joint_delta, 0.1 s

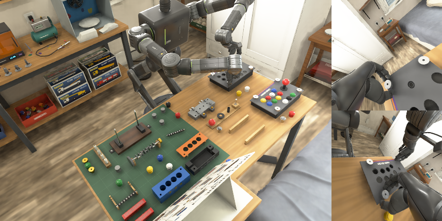R joints 92 7 -78 51 115 -89 -81, 542 23 863, 0 0 -100, -58 82 0, 29, tips 15 25 125, 24 69 125, 7 69 126, -10 40 66, -21 39 59. L joints 122 32 -119 117 94 -103 169, 416 217 862, 0 0 -100, 1 -100 0, 29, tips 15 -25 124, 24 -69 125, 6 -69 125, -10 -40 66, -21 -39 60. Torso joints 195. Base. Camera 1192 -866 1735, -59 40 -70, 63 77 -10

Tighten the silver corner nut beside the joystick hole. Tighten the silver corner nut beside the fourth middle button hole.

R500500500500500500500489t500506500i500495500m500494500r500500499l500500500 L500500500500500500500492t500496500i500505500m500504500r500500500l500500500 B500500500
